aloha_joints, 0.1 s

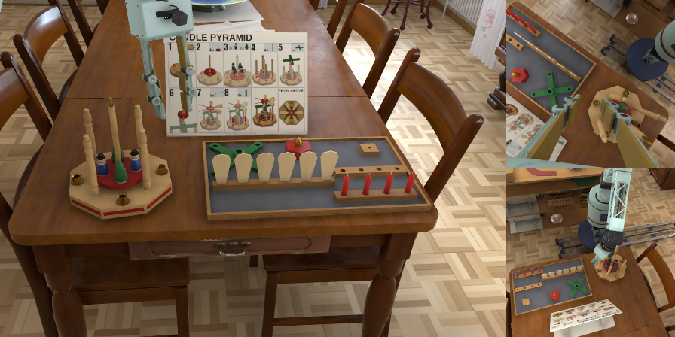R joints 20 32 97 -9 57 -43, 710 -297 989, -14 -9 -99, -47 88 -1, 54. Torso joints 33. Base. Camera -358 -345 1544, 82 -11 -57, -11 -99 4
[0.350, 0.560, 1.701, -0.163, 0.990, -0.747, 0.31, 0.033, 0.000, 0.000, 0.000]

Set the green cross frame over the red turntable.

[0.412, 0.621, 1.651, -0.124, 0.936, -0.697, 0.31, 0.033, 0.000, 0.000, 0.000]
